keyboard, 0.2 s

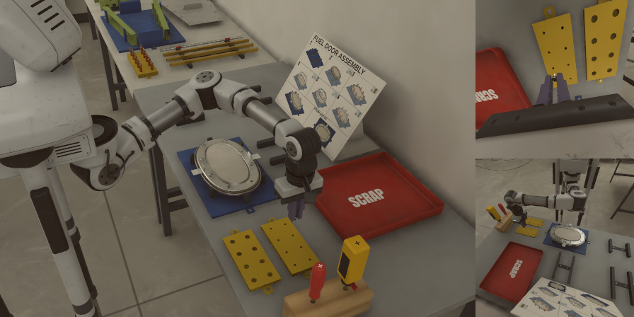R 155 834 829, 1 100 0, -92 0 -40, 10. Base. Camera 1788, 1 62 79, 100 -1 0

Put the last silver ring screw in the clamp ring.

> a21 r1 w40 x4
